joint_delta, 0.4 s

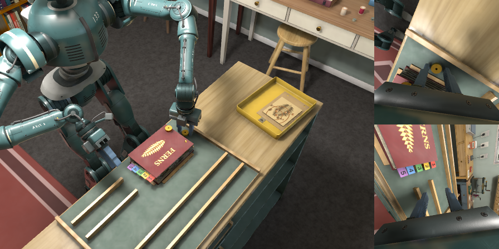R joints 53 63 -69 133 21 -72 -17, 484 -232 122, 79 0 -61, 61 0 79, 43. L joints 101 13 -126 75 113 -62 162, 527 79 37, -1 0 -100, 94 34 -1, 36. Torso joints 408. Base. Camera 1084 -568 1085, -42 49 -76, 76 64 0

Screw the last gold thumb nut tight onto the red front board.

L490498498495493507500500 B500500500
